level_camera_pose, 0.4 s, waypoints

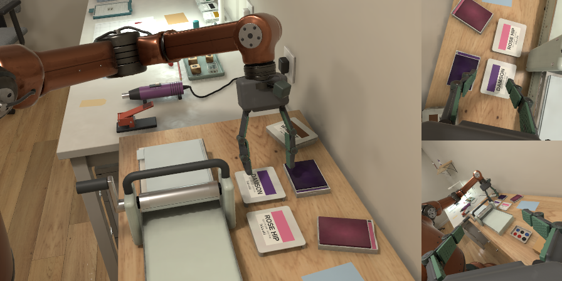R -152 328 188, 36 34 87, 88 19 -44, 138. L 85 564 705, 7 95 -32, -99 2 -15, 79. Camera 627, -4 58 81, 100 7 0
R462582297536534587588519456138 L521641426507595468401502485079

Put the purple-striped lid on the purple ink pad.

L516642425505595469401500484100
